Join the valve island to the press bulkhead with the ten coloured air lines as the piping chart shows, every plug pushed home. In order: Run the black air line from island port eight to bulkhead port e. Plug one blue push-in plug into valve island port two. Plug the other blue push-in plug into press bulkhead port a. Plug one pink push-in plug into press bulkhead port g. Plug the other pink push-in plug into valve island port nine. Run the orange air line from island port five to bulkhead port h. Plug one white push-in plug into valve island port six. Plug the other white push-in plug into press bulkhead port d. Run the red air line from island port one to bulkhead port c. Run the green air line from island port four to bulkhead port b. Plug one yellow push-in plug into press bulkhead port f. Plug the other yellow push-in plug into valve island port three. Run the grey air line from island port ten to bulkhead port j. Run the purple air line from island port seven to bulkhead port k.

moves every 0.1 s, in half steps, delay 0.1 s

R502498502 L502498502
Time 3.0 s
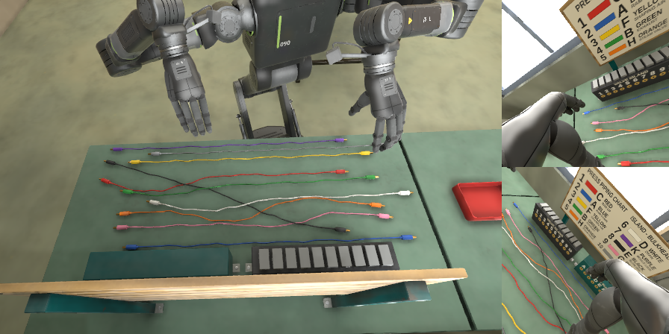C560 R464621359500600500533500406096t515488623i521606624m504606625r487607622l472604602e401619412 L564627348500600500467500594096t515512623i521394624m504394625r487393622l472396602e622597413

B500497497
B500488489
B500476478
B501465468
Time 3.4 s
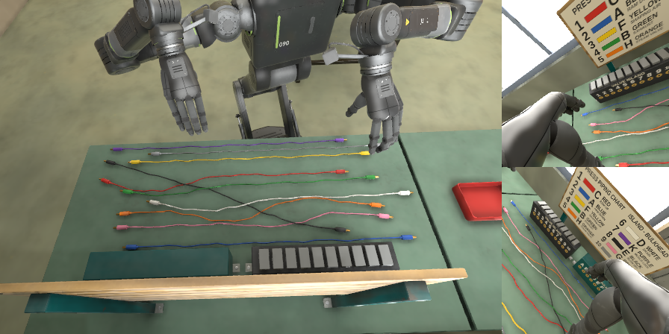C560 R457620360500600500530500405096t515488623i521606624m504606625r487607622l472604602e394619414 L557627345499600500470500595096t515512623i521394624m504394625r487393622l472396602e615597408

B500457460
B500452456
B500448453
B500449454
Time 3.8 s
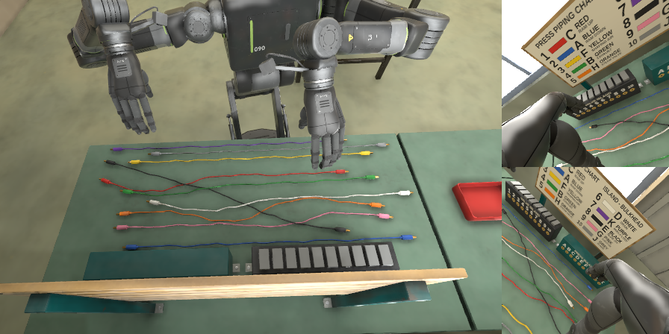C560 R427621362500600500519500402096t515488623i521606624m504606625r487607622l472604602e376620422 L524627336500600500481500598096t515512623i521394624m504394625r487393622l472396602e595597395

B499453456
B499459461
B500468470
B501478480
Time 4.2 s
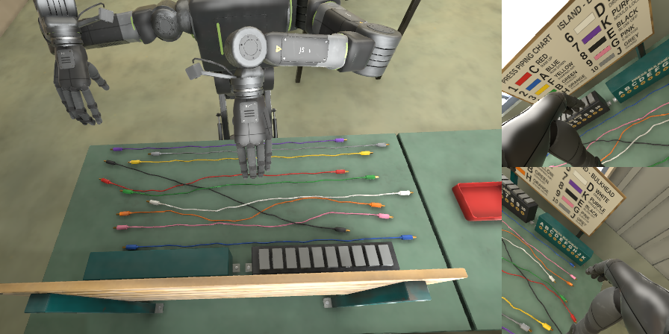C560 R395621370501600500506500400096t515488623i521606624m504606625r487607622l472604602e352619437 L489627332501600500493500600096t515512623i521394624m504394625r487393622l472396602e566597381

B500490491
hold
hold
hold
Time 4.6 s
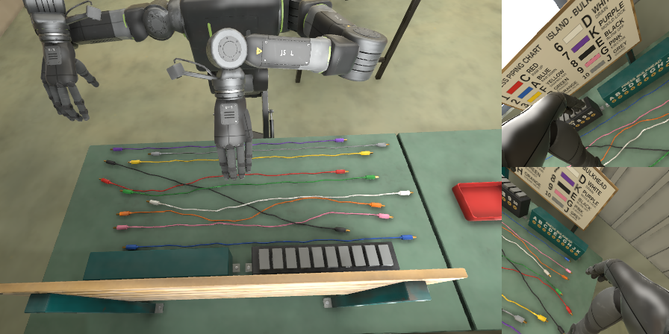C560 R391621372500600500504500400096t515488623i521606624m504606625r487607622l472604602e345618441 L484627332500600500496500600096t515512623i521394624m504394625r487393622l472396602e558597377

hold
hold
hold
L504498502
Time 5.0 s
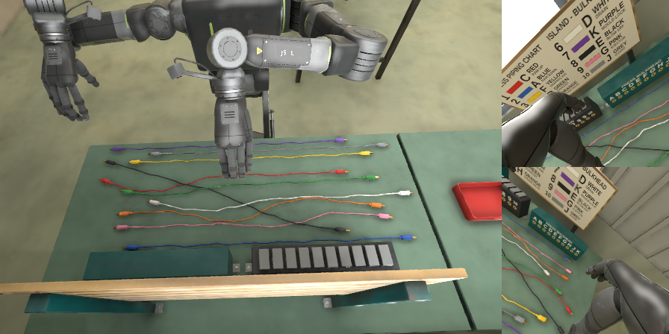C560 R390621372501600500504500400096t515488623i521606624m504606625r487607622l472604602e345620441 L482627332500600500496500600096t515512623i521394624m504394625r487393622l472396602e556597377

hold
hold
hold
R501494502 L501494502e493512495
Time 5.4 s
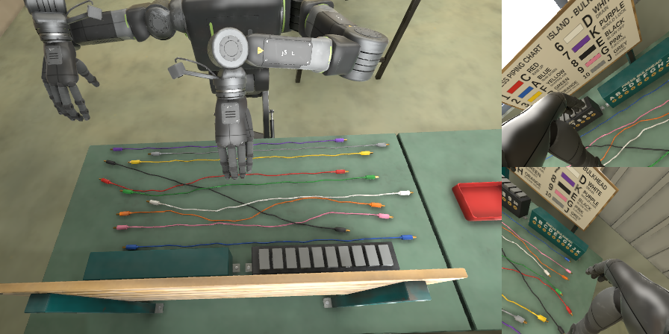C560 R390621372500600500504500400096t515488623i521606624m504606625r487607622l472604602e345619441 L483627332500600500496500600096t515512623i521394624m504394625r487393622l472396602e557597377

R501482502e501492497 L501482502e485532490
R504468502e501478497 L501468502e475542489
R503462501e501470497 L503464501e467542491
R503468501e501474497 L503470501e464544493
